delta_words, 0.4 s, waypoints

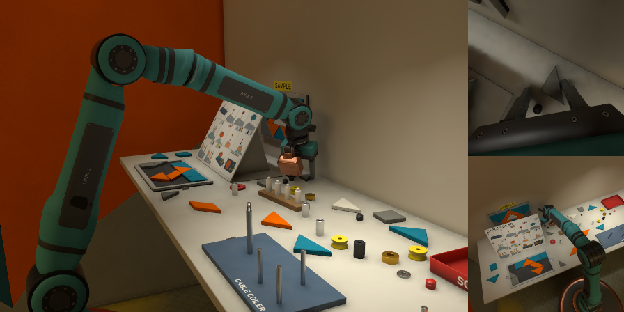R 216 373 1379, 15 94 30, 89 1 -46, 61. Camera 389, -1 22 98, 100 3 0

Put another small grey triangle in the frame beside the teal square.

R ccw 1 close 21
